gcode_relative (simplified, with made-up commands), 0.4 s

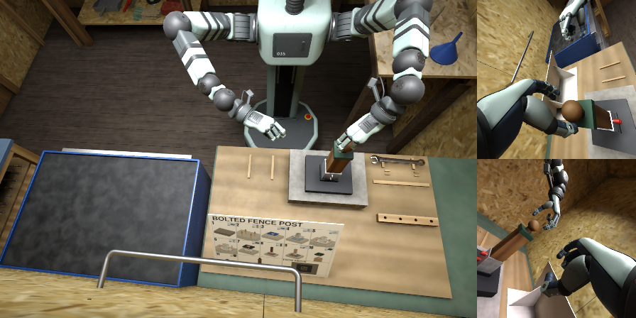R 562 -40 357, 31 53 -79, 39 69 61, 20, tips 14 17 90, 14 62 92, 5 36 62, -8 34 56. L 579 173 391, -1 -1 -100, -62 78 0, 61, tips 13 -1 104, 20 -75 105, 5 -75 105, -9 -34 55. Base. Camera 961 -54 1136, -38 -12 -92, -9 99 -9

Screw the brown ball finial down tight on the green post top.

T1 G91 G1 X0.0 Y-0.4 Z0.0 A0.0 B0.0 C0.0 S19.7
T2 G91 G1 X-1.9 Y2.9 Z5.3 A0.2 B-0.1 C13.4 S58.6
M100 (base) 0.1 -0.1 0.0
